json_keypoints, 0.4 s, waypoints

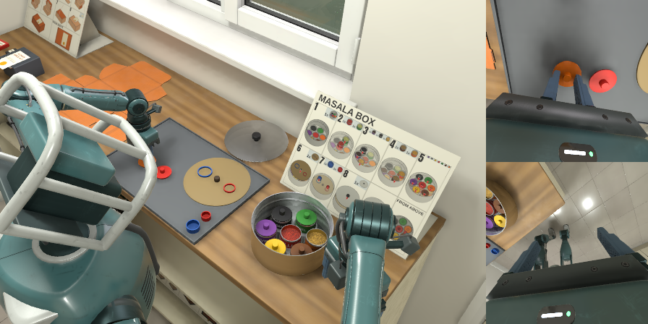R 442 -237 290, 0 0 -100, 0 -100 0, 110. L 282 554 35, 0 0 -100, 37 -93 0, 28. Base. Camera 86 -553 1035, 31 65 -69, 90 -43 0
{"right": {"points": [441.9, -237.5, 409.5, 441.9, -172.4, 289.6, 441.8, -302.4, 289.5]}, "left": {"points": [281.8, 554.8, 154.9, 290.6, 532.1, 35.0, 273.0, 576.4, 34.8]}, "base": [0.0, 0.0, 0.000]}

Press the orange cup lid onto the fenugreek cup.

{"right": {"points": [441.6, -237.1, 409.5, 441.6, -172.1, 289.6, 441.5, -302.1, 289.5]}, "left": {"points": [281.9, 554.8, 149.2, 290.6, 531.8, 29.3, 273.3, 576.2, 29.0]}, "base": [-0.2, 0.3, 0.000]}
